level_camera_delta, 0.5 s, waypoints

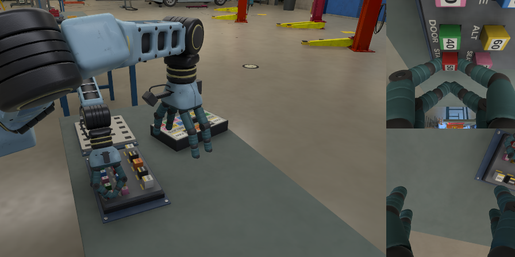R -20 325 589, 0 100 0, -68 0 73, 112, tips 19 -66 131, 19 66 131, -19 66 131, -19 -66 131. L -219 558 678, 20 89 -41, 90 0 43, 11, tips 18 13 129, 19 -15 130, -19 -5 127, -19 4 127. Base. Camera 599, 1 46 89, 100 -2 0

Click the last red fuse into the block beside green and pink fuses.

R502501500 L501498501500500500489t500470481i500546463m500535470r500465470 B500500500
